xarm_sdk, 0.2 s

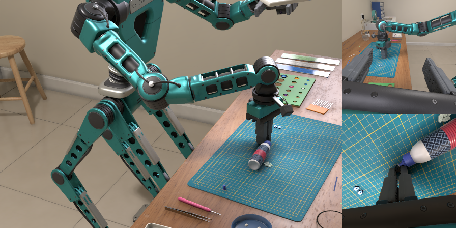R 573 -196 16, 0 0 -100, -38 -93 0, 8. L 465 191 246, 2 -100 -7, -98 -1 -18, 94. Camera 950 -1405 830, -42 76 -50, 89 46 -5
right.set_servo_cartesian([573.5, -195.5, 15.6, -180.0, -0.1, -22.3])
right.set_gripper_position(77)
left.set_servo_cartesian([465.0, 191.3, 246.0, -111.5, -79.0, -157.6])
left.set_gripper_position(850)

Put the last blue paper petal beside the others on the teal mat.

right.set_servo_cartesian([573.4, -195.5, 23.6, -179.9, -0.2, -22.3])
right.set_gripper_position(41)
left.set_servo_cartesian([465.0, 191.4, 246.1, -111.5, -79.0, -157.6])
